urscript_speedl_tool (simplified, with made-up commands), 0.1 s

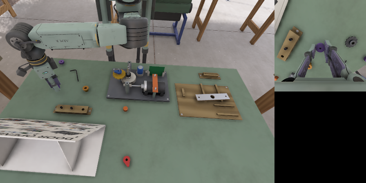R -360 512 407, -1 100 -1, -57 0 82, 26. Base. Camera 1411, 3 80 60, 100 -4 0

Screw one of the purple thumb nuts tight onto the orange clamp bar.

speedl(in_tool([-0.160, -0.174, -0.055, 0.03, 0.00, -1.25]), a=5)
rq_move(220)
set_base([0.000, 0.000, 0.00])
